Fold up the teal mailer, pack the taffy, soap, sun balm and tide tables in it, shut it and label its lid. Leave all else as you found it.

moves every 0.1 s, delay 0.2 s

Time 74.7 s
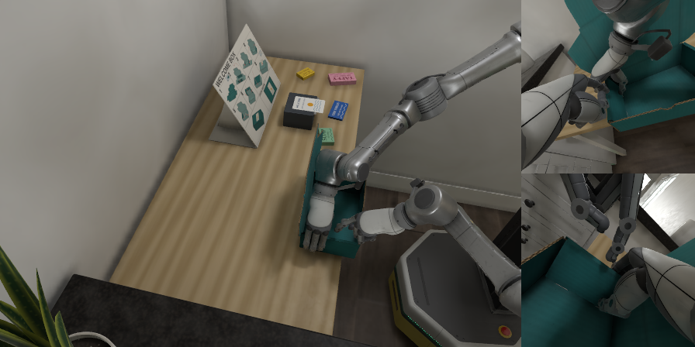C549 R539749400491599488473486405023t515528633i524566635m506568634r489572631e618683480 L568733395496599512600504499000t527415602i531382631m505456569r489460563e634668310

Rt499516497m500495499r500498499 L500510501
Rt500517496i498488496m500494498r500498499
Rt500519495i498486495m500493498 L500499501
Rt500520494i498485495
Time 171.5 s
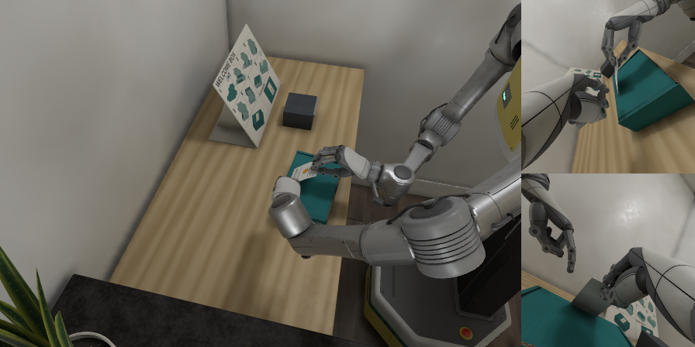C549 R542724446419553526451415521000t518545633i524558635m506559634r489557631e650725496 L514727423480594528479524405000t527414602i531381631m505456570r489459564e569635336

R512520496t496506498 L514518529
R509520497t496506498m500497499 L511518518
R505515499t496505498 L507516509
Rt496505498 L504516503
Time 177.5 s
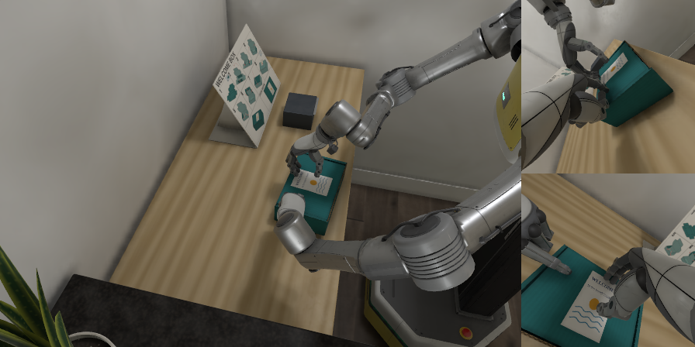C549 R533733451515598488408518534047t513519634i524582635m506582635r488583631e608697514 L518741415481594530476525406000t527415602i530379630m505456570r489459564e572647333

R520505494e503502506 Li502504502
R529504491m500501501e500498512
R533505490i500500501e499496512 Li502505502
R534505489m500502502e503502506 Li502506502
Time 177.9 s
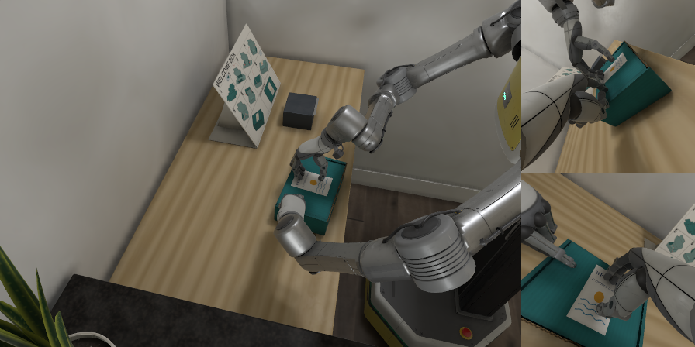C549 R540734449513598488408517534047t513519634i524582635m506582634r488583631e609697517 L518741415481593530476525406000t527415602i530378630m505456570r489459564e572647334

R534504489i501500501e506506501 Li503506502
R530505489e501501501 Li502506502
R523505490e498498501 Li502507502
R514505486e495496495 Li502507503
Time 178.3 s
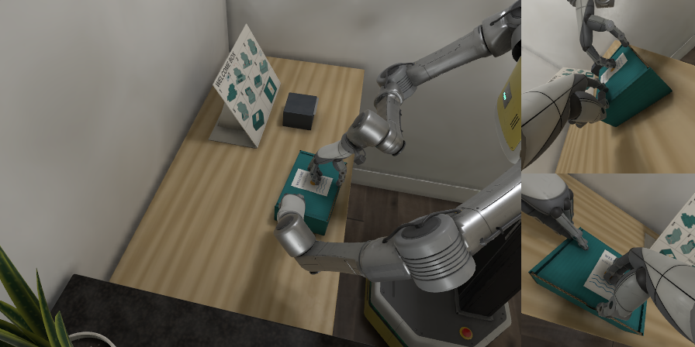C549 R554734443512598488407516534048t513519634i525583636m506584635r488583631e610697520 L518741415481593530476526406000t527415602i531379630m505456570r489459564e572648334

R503504480i499500499e488490487
R493504481m501500501e485487487 Li502507503
R486503492e489490492 Li502507503
R480502502m501504502e493492498 Li502508503
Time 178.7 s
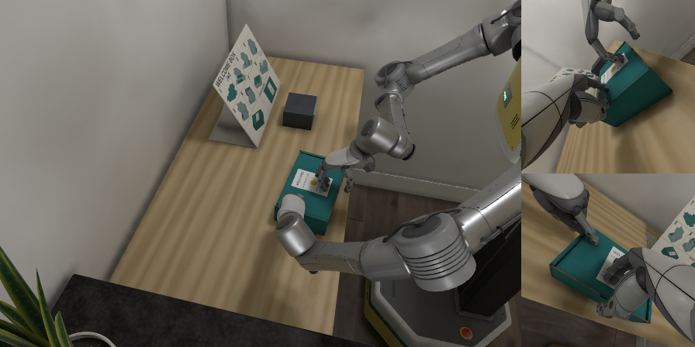C549 R553735437514598488408517535044t513519634i524580635m506578634r488583631e605693516 L518741415481593531476526406000t527415602i531380631m505456570r489459564e572648334

R474502509m501507502e494491501
R470502512i501504501m501508502e493490502 L502504502i502507502
R468502514i501506501m501509502e493490501 Li501507502
R470502513m500510503e493491500 Li502508502
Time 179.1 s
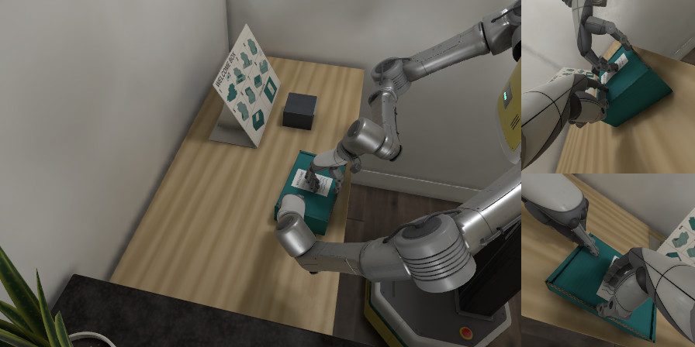C549 R542735440514598488408518534043t513519634i524579634m507578634r488583631e601688516 L518741415481593530477526406000t527415602i531380631m505456570r489459564e572648334

R473502512i501507502m500511503e494492499
R480502510i501507502m500512503e496494499 Li502509503
R488503507i501507501m500512503
R495504504i501508500m500512502
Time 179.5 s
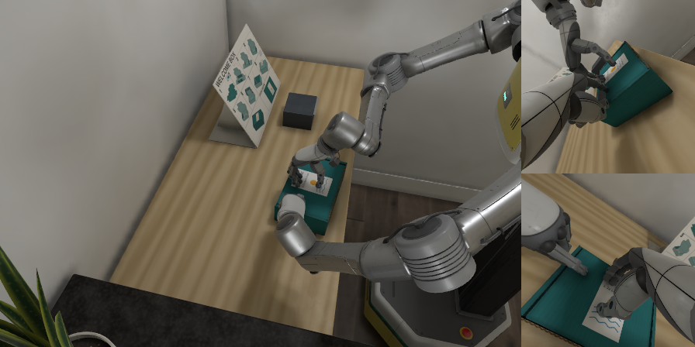C549 R532734443514598488408518534045t513519634i525580636m507580635r488583631e599684516 L518741415481593531477526406000t527415602i531380630m505456570r489459564e572648334

Ri501508500
Li501509503
Rm500511503
Rm500511503 Li502510503
R502494501502500504500t499496500i500509501m500515502r500503500 L501494499i502510503
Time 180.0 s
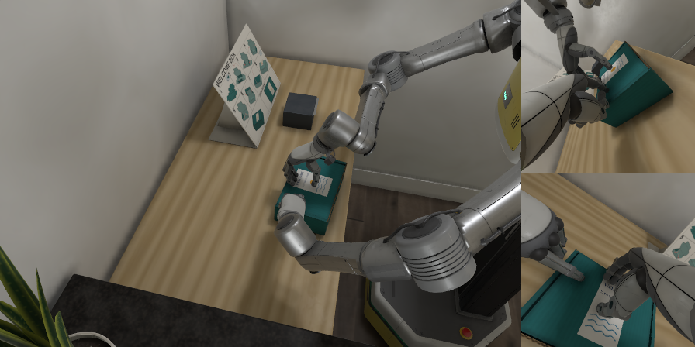C549 R531734444514598488408517534047t513519634i525583635m507582635r488583631e598684516 L518741415481593530477526406000t527415602i531380631m505456570r489459564e572648334

R507476501506500510500t499493500i500513500m500520501r500507500 L502476496
R516462499508499515500t498490500m500515499r500510500 L504461490
R528458496509499517500t498489500i499505500m500504499r500511500e496492504 L508457481i499496499
R536462495510499517500t498490500i500504500m500499499r500510500 L510460475i498492498
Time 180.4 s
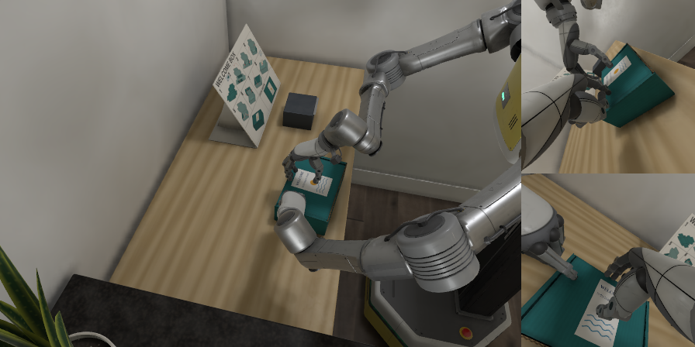C549 R533725444501600495406502535069t512513634i525595636m507600636r488590631e598683517 L518733413480594529477524406000t527415602i533390633m505456570r489459564e573640330

R537465495510499517500i500502500 L508465474
R527474497507500513500 L505475481i499496499e508479491
R513488499m500499500 L503489492
R504497501501500501500
